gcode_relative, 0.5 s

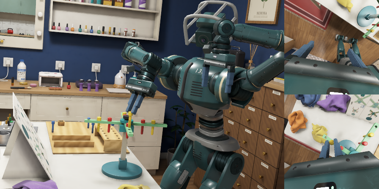R 519 151 291, 47 18 -87, 35 -94 -1, 15. L 297 349 418, 0 0 -100, 0 -100 0, 110. Base. Camera 1265 1336 603, -54 -82 -17, -84 54 10

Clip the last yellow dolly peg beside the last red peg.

T1 G91 G1 X1.0 Y0.4 Z-12.3 A0.0 B0.0 C0.0 S0.2
